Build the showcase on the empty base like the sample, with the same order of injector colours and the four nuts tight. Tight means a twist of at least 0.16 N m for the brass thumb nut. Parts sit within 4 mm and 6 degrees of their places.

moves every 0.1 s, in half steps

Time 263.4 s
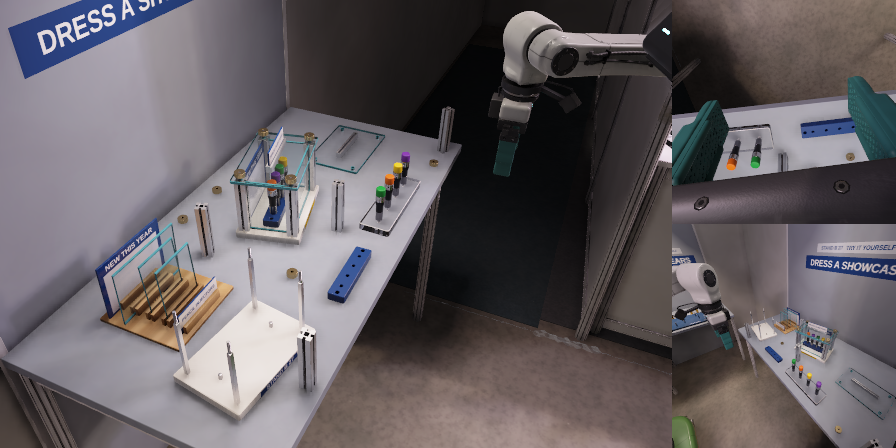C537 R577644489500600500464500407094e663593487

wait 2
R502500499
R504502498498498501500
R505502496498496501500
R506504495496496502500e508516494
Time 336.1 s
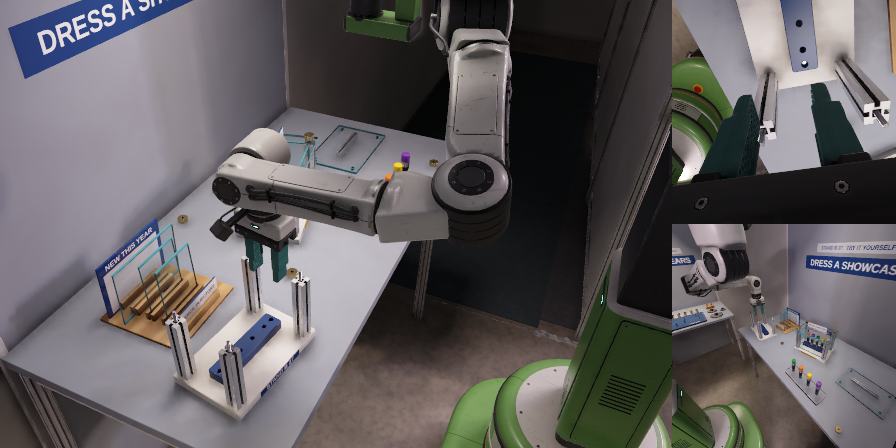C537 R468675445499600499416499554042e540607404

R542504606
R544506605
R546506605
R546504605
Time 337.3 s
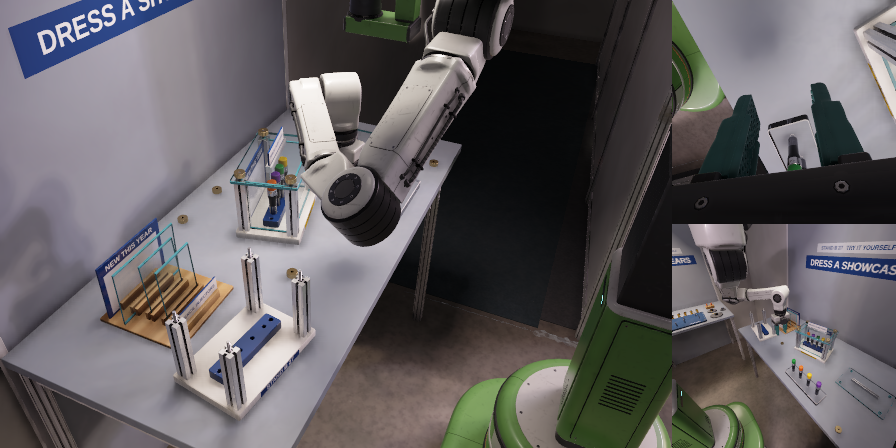C537 R499679511499600499416499554042e506627426

R557506599501500497500e387502601
R557506599e392500618
R558506598e410508632
R562504597e430514640
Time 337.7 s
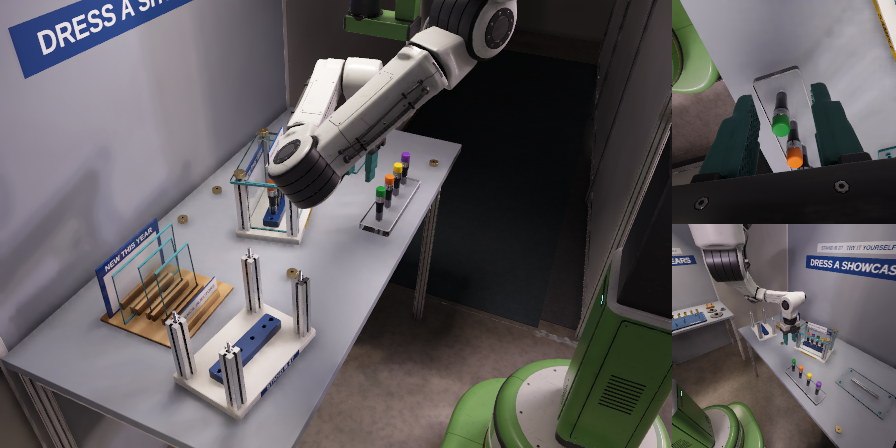C537 R511680531500600499416500554042e484628451

R561504595e444512647
R561506595e455506650
R564506596e474508650
R566504595e489504647
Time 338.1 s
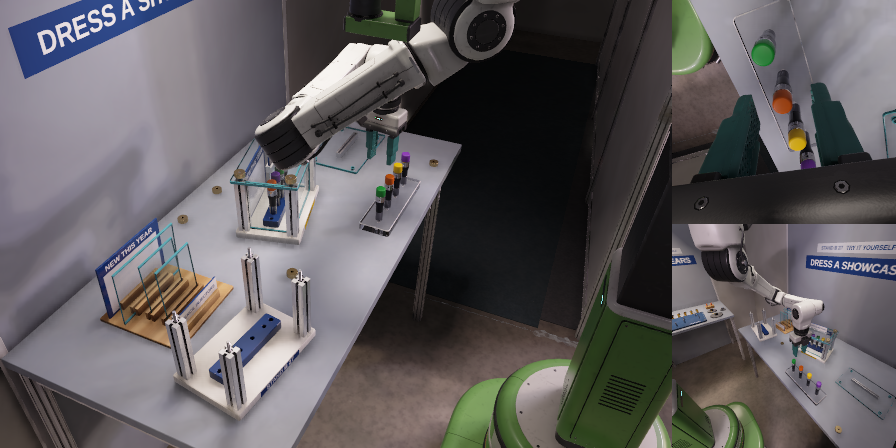C537 R525681552500600499416500554042e474630483

R564504591502502499500e500500640
R556504580e514506613
R545504562
R526502536
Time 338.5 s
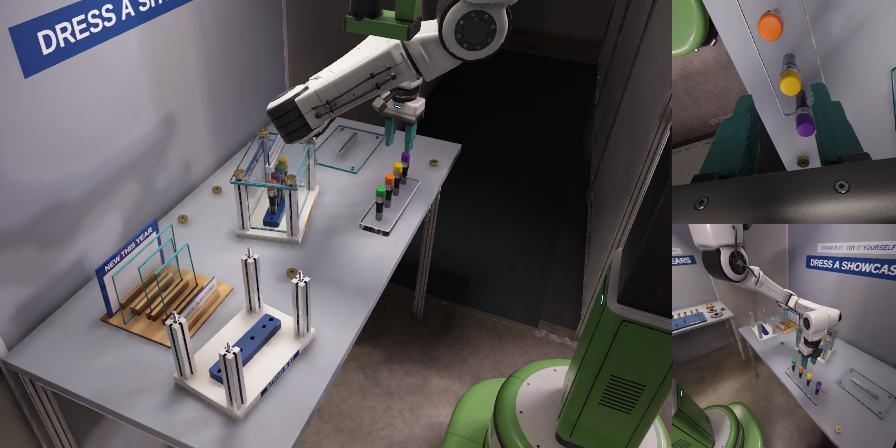C537 R536682567500600500416500554042e477631508

hold
hold
hold
hold
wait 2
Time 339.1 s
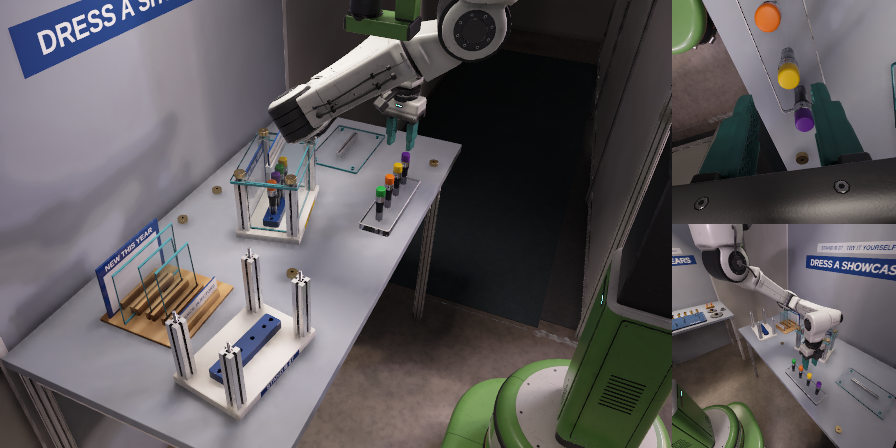C537 R536682568500600500416500554042e477632510

R499500498
hold
hold
hold
R500524504
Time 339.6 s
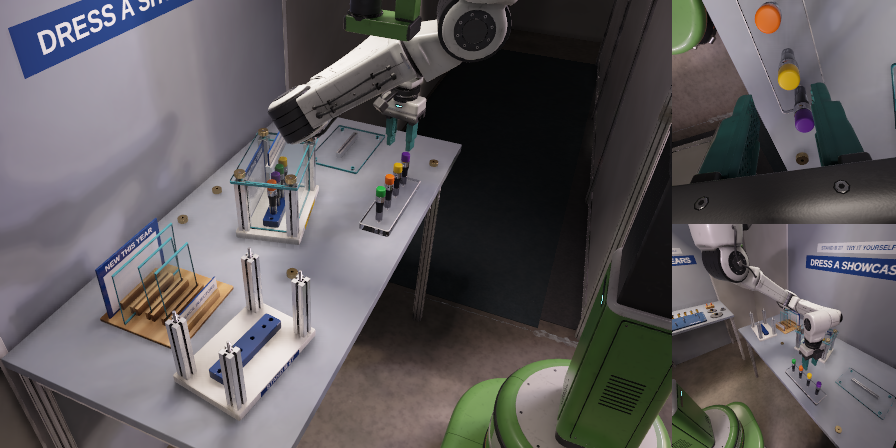C537 R536682567500600500416500554042e477632509

R502552508
R502570508
R499574507
R499564503
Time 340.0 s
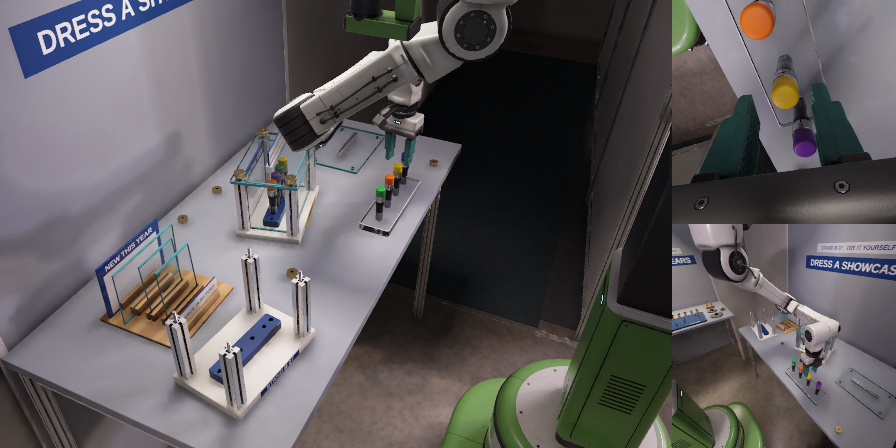C537 R536696569500600500416500554042e480636508

R500548500
R502524499
R500508500
hold
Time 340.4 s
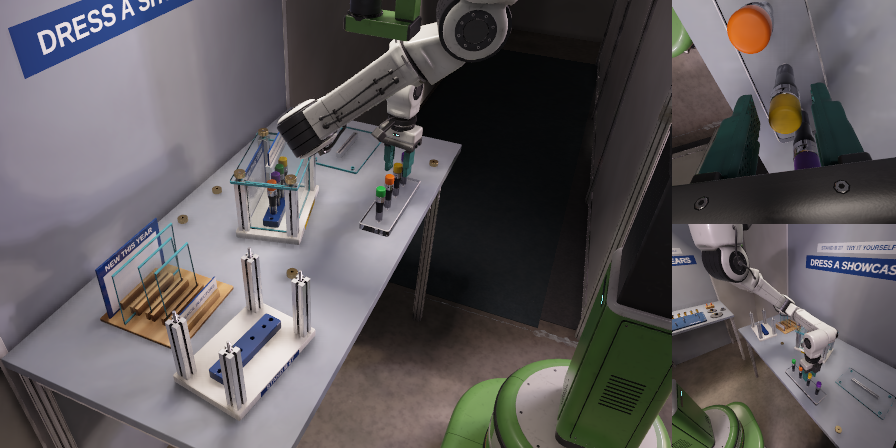C537 R536702569500600500416500554042e482638507

hold
R500498500500500500460
R500498500500500500460
R500498500500500500460
hold
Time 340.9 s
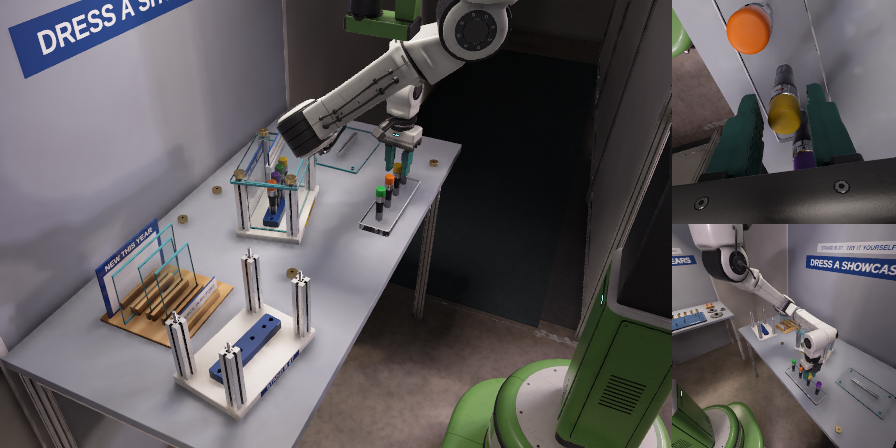C537 R536702569500600500416500554031e482638506

R500500500500500500464
hold
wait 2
R500496500
R500472500
